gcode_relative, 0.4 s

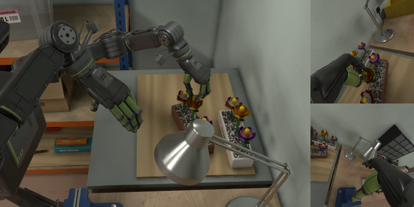R 401 -50 396, 0 0 -100, 97 -25 0, 96, tips 15 -12 123, 21 106 124, 4 106 125, -13 107 122, -28 104 102. L 591 246 202, 1 -3 -100, -92 39 -2, 8, tips 15 -36 124, 24 -58 125, 6 -59 124, -10 -43 56, -22 -41 51. Base. Camera 567 -610 998, -9 71 -70, 99 13 0

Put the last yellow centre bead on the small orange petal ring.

T2 G91 G1 X-0.3 Y-0.6 Z-5.2 A0.9 B0.2 C0.0 S0.0
